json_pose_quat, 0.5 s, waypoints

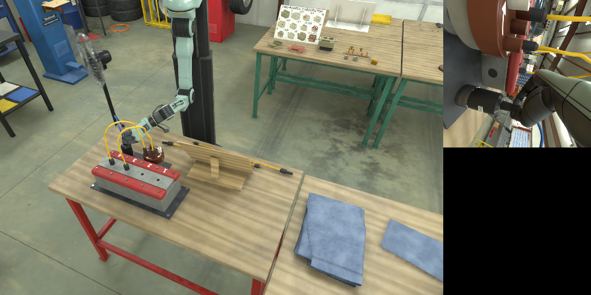R 592 -256 148, -8 -89 -45, 99 -13 9, 2, tips 17 41 148, 22 70 149, 8 54 75, -14 51 67. Base. Camera 1749 381 1186, -73 -8 -67, -9 100 -2
{"arm": {"position": [0.592, -0.256, 0.148], "rotation": [0.374, 0.654, 0.543, -0.371], "gripper": 0.002, "thumb": [0.017, 0.041, 0.148], "index": [0.022, 0.070, 0.149], "middle": [0.008, 0.054, 0.075], "ring": [-0.014, 0.051, 0.067]}, "base": [0.000, 0.000, 0.000]}

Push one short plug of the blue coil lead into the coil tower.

{"arm": {"position": [0.593, -0.258, 0.151], "rotation": [0.342, 0.638, 0.565, -0.395], "gripper": 0.000, "thumb": [0.024, 0.074, 0.133], "index": [0.028, 0.037, 0.133]}}
